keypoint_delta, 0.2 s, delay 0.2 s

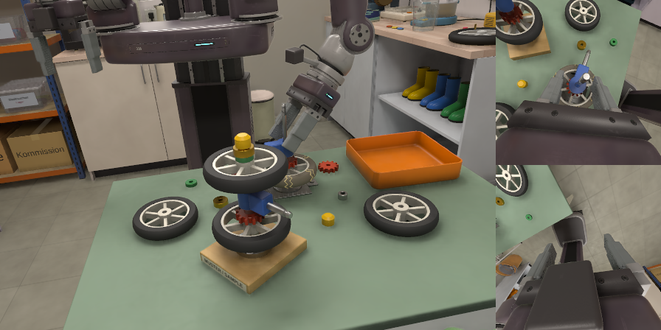R -367 133 763, 0 100 0, -99 0 13, 94. L 45 284 666, -61 76 -23, -34 0 94, 54. Camera 394, -4 45 89, 100 9 0

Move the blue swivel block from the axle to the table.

R500500500 L499499499516501463488501538
